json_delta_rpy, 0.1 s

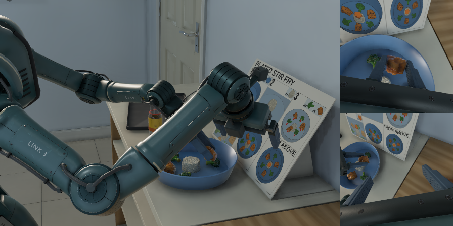R 604 -301 220, 47 44 -76, 67 -74 -1, 110. L 599 -87 79, 57 -32 -76, -48 -88 0, 42. Base. Camera 193 -1068 611, 27 89 -37, 96 -28 1

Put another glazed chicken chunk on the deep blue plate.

{"left": {"position": {"x": -0.7, "y": -2.2, "z": -13.9}, "rotation": {"roll": 0.0, "pitch": 0.0, "yaw": -0.3}, "grip": 0.33}}
